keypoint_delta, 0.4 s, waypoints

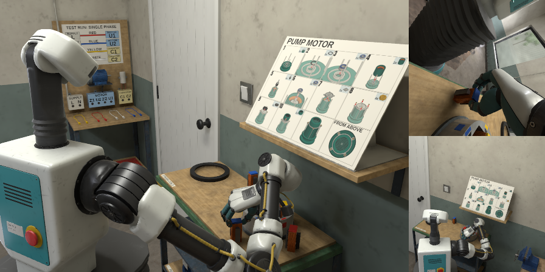R 95 607 930, -15 92 37, -98 -9 -17, 29, tips 15 25 124, 24 69 125, 7 69 126, -10 40 66, -21 39 59. Base. Camera 693, 0 33 94, 100 1 0

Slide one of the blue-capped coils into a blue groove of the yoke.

R498495500484498500518500507t502524492i498486496m499486495r500500495l501500496 B500500500
